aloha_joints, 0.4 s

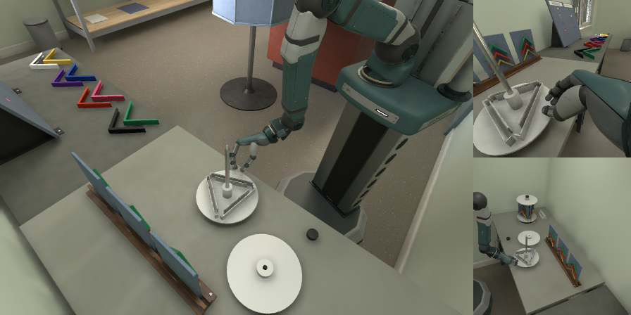R joints 11 59 130 -66 61, 547 -58 62, 62 42 -67, 56 -83 0, 12, tips 15 34 124, 21 61 125, 4 61 125. Torso joints 698. Base. Camera 838 381 706, -35 -56 -75, -86 51 3
[0.193, 1.022, 2.270, -1.161, 1.073, 0.12, 0.015, 0.034, 0.124, 0.021, 0.061, 0.125, 0.004, 0.061, 0.125, 0.698, 0.000, 0.000, 0.000]

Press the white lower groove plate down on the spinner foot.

[0.179, 1.068, 2.228, -1.164, 1.076, 0.13, 0.015, 0.034, 0.124, 0.021, 0.061, 0.125, 0.005, 0.061, 0.125, 0.698, 0.000, 0.000, 0.000]
